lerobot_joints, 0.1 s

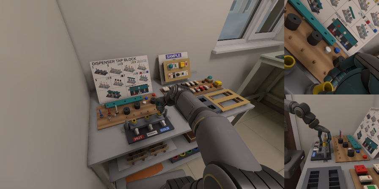R joints 3 -16 -10 122 16 41 -31, 421 -40 93, -2 0 -100, 99 15 -2, 16, tips 13 23 105, 18 51 105, 4 51 106. Torso joints 414. Camera 24 142 539, 77 -15 -62, -20 -98 0
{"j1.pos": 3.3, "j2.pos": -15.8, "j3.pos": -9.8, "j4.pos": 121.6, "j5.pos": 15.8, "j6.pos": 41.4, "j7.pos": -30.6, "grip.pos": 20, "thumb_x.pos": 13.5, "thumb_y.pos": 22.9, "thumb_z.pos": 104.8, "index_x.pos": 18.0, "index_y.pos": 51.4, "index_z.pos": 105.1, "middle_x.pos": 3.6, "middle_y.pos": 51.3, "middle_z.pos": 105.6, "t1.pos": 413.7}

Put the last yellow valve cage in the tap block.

{"j1.pos": 3.4, "j2.pos": -16.0, "j3.pos": -9.6, "j4.pos": 122.0, "j5.pos": 15.3, "j6.pos": 40.6, "j7.pos": -30.5, "grip.pos": 1, "thumb_x.pos": 12.9, "thumb_y.pos": 28.8, "thumb_z.pos": 103.1, "index_x.pos": 17.8, "index_y.pos": 48.8, "index_z.pos": 104.3, "middle_x.pos": 3.8, "middle_y.pos": 48.1, "middle_z.pos": 104.7, "t1.pos": 413.7}
